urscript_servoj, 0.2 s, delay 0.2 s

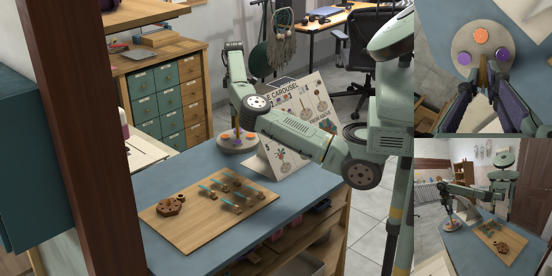R joints 8 106 81 61 80 106 102, 707 -397 153, 0 0 -100, -12 99 0, 13. Torso joints 612. Base. Camera 271 1162 883, 31 -83 -46, -95 -31 -7
servoj([0.1376, 1.8493, 1.4078, 1.0577, 1.4027, 1.8430, 1.7777])
rq_move(228)
set_torso([0.612])
set_base([0.000, 0.000, 0.0000])

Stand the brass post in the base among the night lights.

servoj([0.1438, 1.8338, 1.3823, 1.0530, 1.4299, 1.8625, 2.6171])
rq_move(254)
